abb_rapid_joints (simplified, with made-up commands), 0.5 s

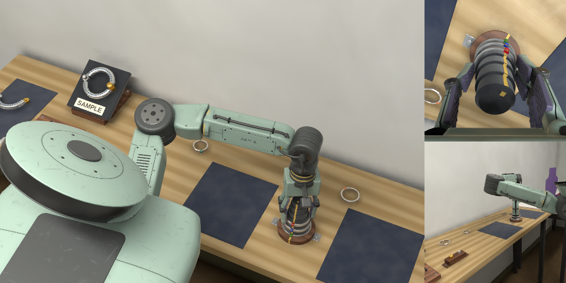R joints -16 106 87 107 -107 -89 -111, 596 -298 894, 0 0 -100, -35 94 0, 62. Torso joints 617. Base. Camera -472 -446 2246, 66 23 -72, 31 -95 -2
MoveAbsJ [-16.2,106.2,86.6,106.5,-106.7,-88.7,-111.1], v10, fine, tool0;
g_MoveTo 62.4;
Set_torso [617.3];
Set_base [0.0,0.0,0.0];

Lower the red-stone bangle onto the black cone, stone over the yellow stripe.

MoveAbsJ [-16.2,106.2,86.7,106.6,-106.6,-88.6,-111.1], v10, fine, tool0;
g_MoveTo 73.7;
Set_base [0.0,0.2,0.0];
